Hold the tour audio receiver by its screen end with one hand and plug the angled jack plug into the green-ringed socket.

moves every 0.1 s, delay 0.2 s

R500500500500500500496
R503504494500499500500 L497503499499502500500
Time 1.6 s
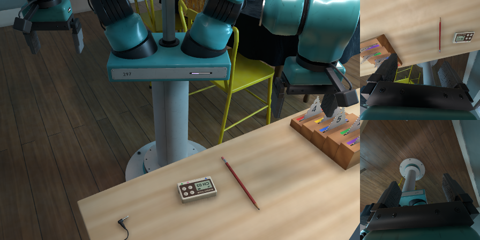C539 R426589425500600499400500499094 L562600377500600501400500499094

R509511485500497500491 L493507498499506500497
R514518476500494500500 L489512498498511500500
R518523469500492500493 L485515497497514500500
R521526465500491500500 L483517497497515500500
R522527463500491500492 L483518496497516501497
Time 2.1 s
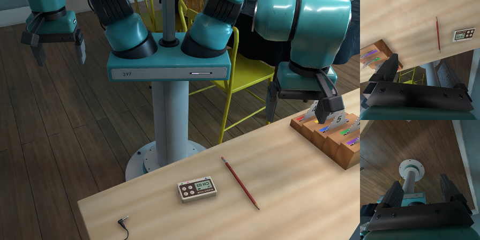C539 R433597414500600499401500489076 L556606376500600497401500516091

R521527464500491500500 L483517496497516501500
R520527464500492500493 L482517496497515501500
R521527464500492500500 L482518497497516501500
R521526464499491500493 L483517497497516502497
R521526464499491500500 L483517497497515502500
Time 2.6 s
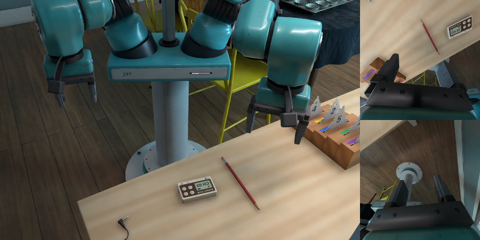C539 R444612394500600500404500473056 L547615375496600492411500545085

R521526464500491500493 L482517497497515502500
R521526464500491500500 L482517497497516502500
R521527464499491500493 L482517497497516502497
R521527464499492500500 L482518497497516502500
R521526464500492500492 L483517497498515502500
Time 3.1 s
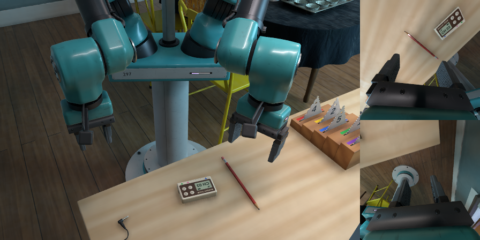C539 R454624376500600500409500459039 L538624373490599489426500567082

R521527463500491500500 L483517497498515502500
R521527464499491499493 L482517497498516503496
R521527464499491500500 L482517497498516503500
R521527464500491500496 L482518497498515503500
R518523468500493500500 L482517497498515503500
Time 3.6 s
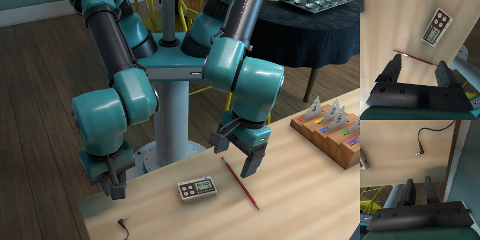C539 R465639355500600500417500444025 L528633372483598490449500586078

R515520473499494500500 L482518498499516503500
R510512482499496500500 L485518498499514502500
R505506492 L489518498499510502497
R501501498 L493513500500506501497
L497507500
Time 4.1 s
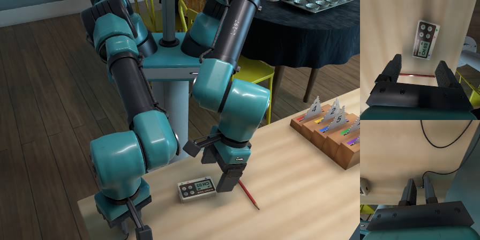C539 R471647344500600500422500437020 L520643371476597493472500596075

hold
hold
R499501500 L500501500
R497506497500499500500 L499507501500500501497
R496511495 L497515502500501501489
R497512496 L498518502
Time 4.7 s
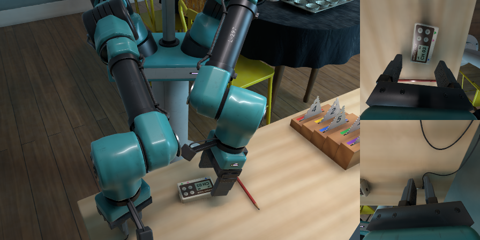C539 R471648343500600500423500437020 L519645371475597494475500597072

R499508499 L499516501
R500504500 L500509500
hold
hold
hold
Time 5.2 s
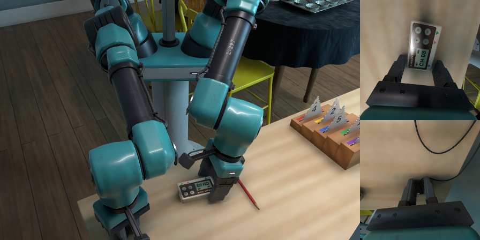C539 R470651342500600500423500436020 L518652371475597494475499597064

R500503500500500500480 L500502500499500500460
L500502500499500500460
R501503501501500500500 L500502499499500500460
L500502498499500500460
L500502499499500500490
R501503501 L500502499500500500490
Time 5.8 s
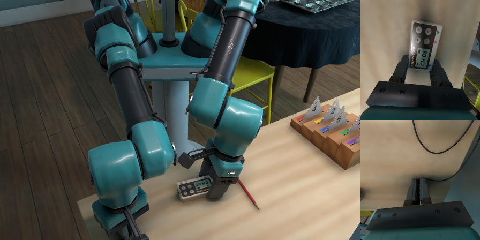C539 R470651342500600499423499436005 L518652372475597494475500597049

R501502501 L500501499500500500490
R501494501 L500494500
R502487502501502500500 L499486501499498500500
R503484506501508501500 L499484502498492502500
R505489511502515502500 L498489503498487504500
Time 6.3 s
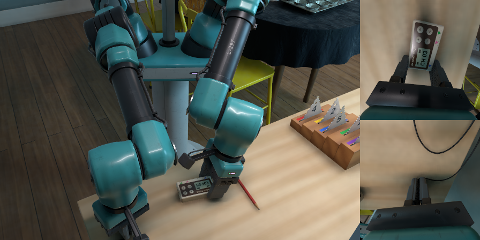C539 R470650342500600500423500437005 L518650372475597494475500597049

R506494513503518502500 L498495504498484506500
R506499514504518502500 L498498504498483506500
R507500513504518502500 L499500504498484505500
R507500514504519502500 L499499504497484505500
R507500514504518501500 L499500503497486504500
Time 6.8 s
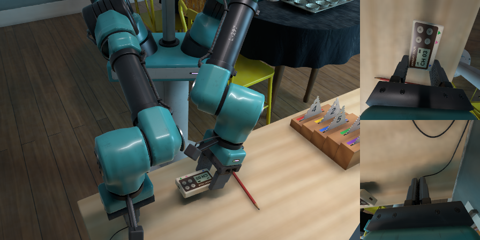C539 R473646348498600506408500461005 L517647373470594483450500587049

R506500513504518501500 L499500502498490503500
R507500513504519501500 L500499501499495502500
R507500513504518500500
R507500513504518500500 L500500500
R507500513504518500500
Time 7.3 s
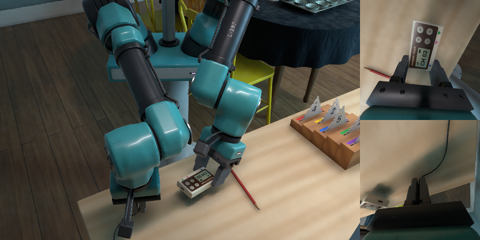C539 R477646356500599514400500499005 L517646375469591474435499576049

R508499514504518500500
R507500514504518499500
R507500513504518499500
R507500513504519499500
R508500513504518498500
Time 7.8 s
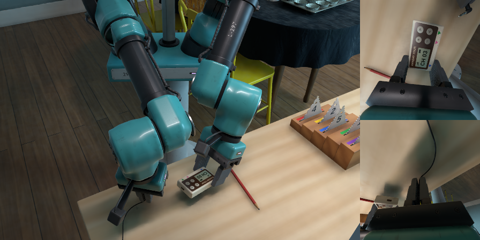C539 R481646363507598520406500533005 L517646375469591474435500576049

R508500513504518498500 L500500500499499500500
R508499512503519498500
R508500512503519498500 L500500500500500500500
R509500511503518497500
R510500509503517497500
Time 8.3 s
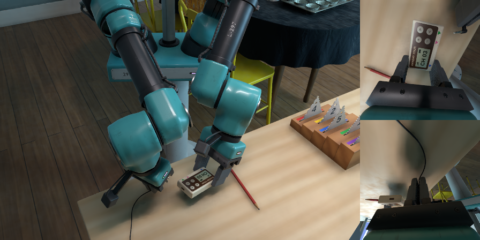C539 R485646369517596522421500561005 L517647374469591473435500576049

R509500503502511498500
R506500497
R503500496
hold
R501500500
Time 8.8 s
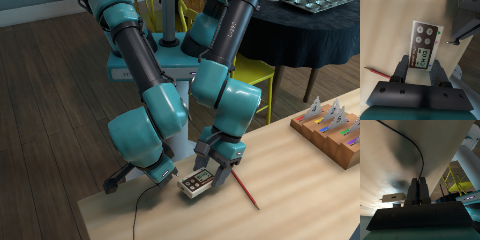C539 R490646371525594521435500576005 L517647374469591473435500576049

hold
hold
hold
R500498497499502500500
R500496494499503499500
R500495492499503499500
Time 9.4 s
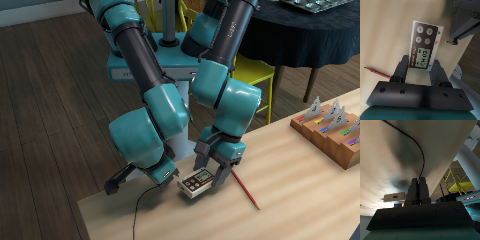C539 R490646371525594521435500576005 L517647374469591473435500576049

R500495493499503499500
R500497496499502499500
hold
hold
hold
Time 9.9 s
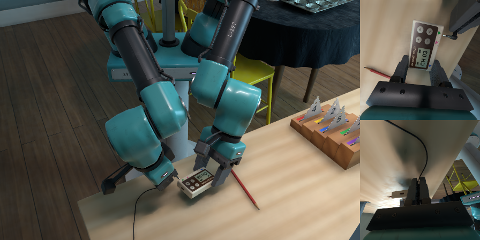C539 R490644368528594518439503579005 L517647374469591473435500576049

hold
R500500499
R501501497
R502501496
R503501496
R504500496
R505500495
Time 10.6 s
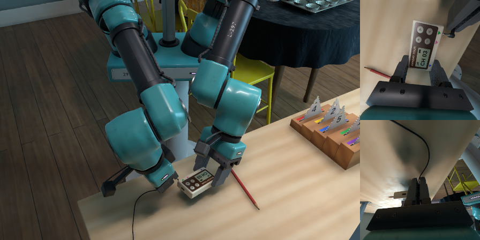C539 R491644366528594518439503579005 L517647374469591473435500576049

R506500494
R506500494
R504500496
hold
hold
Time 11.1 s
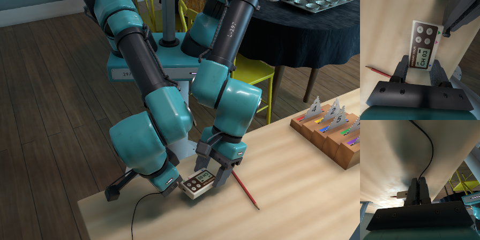C539 R493644364527594519438502578005 L518647374470591473433500574049

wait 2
R499500502499501500510
R496500505499501500506
hold
R499498501
R498492498
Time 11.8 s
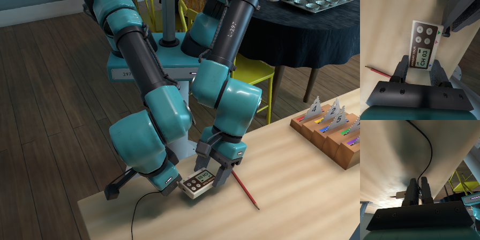C539 R492644365527595518438503579011 L517647374469591473435500576049

R496486499501500499500
R497489509503498496500
R499499519506496494489
R503510517505497495500 L500499500
R505516508
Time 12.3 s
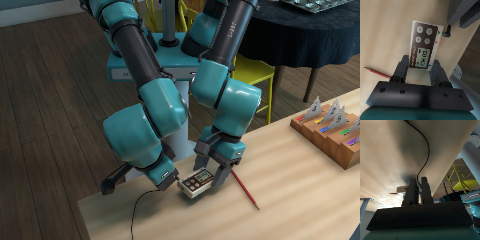C539 R491640369531592523436503577011 L517647375469591473435500576049

R505511501
R505504497
R506500494
R507500493
R508500492
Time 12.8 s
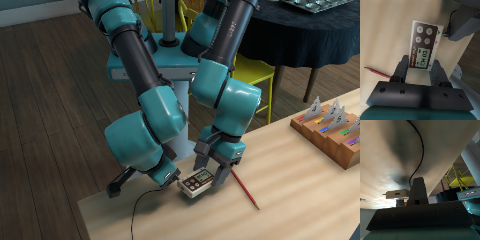C539 R493645370533591525435502576000 L517646374469591473434500575049

R509500491
R509500492
R508500493
R506499495
R504499498
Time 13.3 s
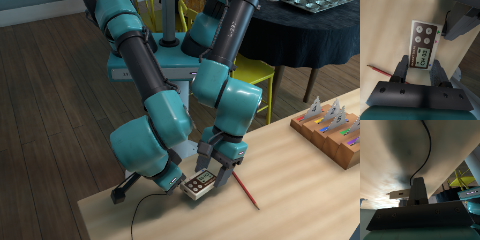C539 R495645367532591526435502576000 L518646373470591472432500573050

R499500504
R494500509
R490500513
R489500513
R492500508
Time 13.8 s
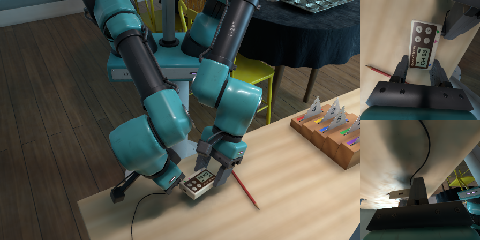C539 R494645369532591525435502576000 L517646374469591473435500576050

hold
hold
hold
R487483506500500500531 L499502498503500496500
R473467511500500500540 L498505497506501493500
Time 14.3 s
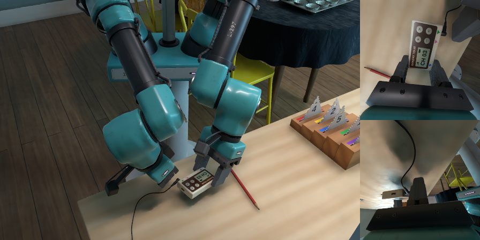C539 R491645373533591525435502576000 L517647374470592474435500576049

R462464509500500500540 L497509496507502492500
R460471507500500500540 L498514496506502493500
R474483503500500500540 L498512498503501496500
R492494501500499500540 L499508500
R499500500501500500540 L500504500
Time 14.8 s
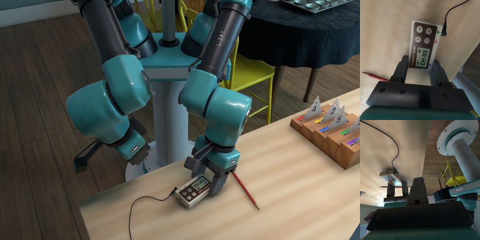C539 R475630377533591524435503576006 L516652373480596483437500577050

R500500500500500500540
R500501500500500500540
R500500500500500501540
R500500500500500501540
R501500500500500500540
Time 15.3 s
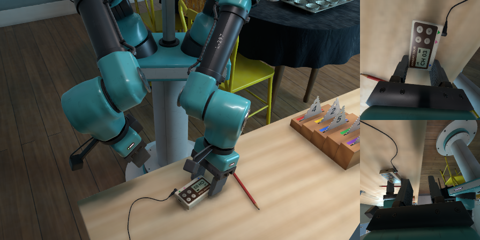C539 R475630377532591524435503576046 L516652373479596484437500577049

R500500500500500500539
hold
hold
hold
L500503500500500500524
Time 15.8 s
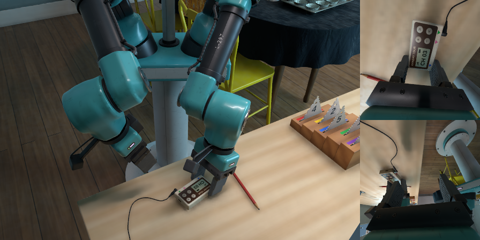C539 R475630377532592524435502576091 L516652373479596484437500577049

hold
L500503500
hold
hold
hold
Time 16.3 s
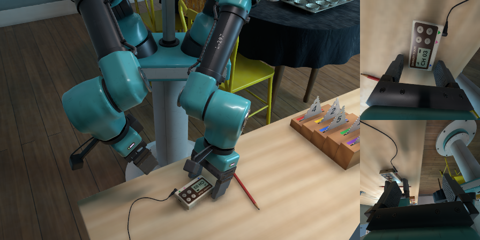C539 R475630377532592524435502576094 L516652373480596483437500577073

L500494502500500499511
L501478503
L502464503500500500521
L503460503
L503469502
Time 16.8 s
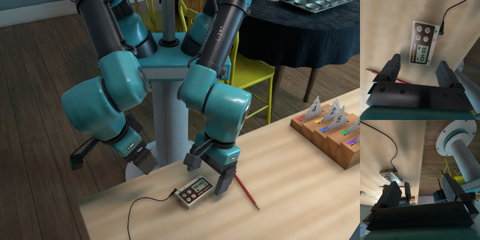C539 R475630377532592524435502576094 L516644374480597484437500577091

L502485501
L500498500500500500500
L500500500
hold
hold
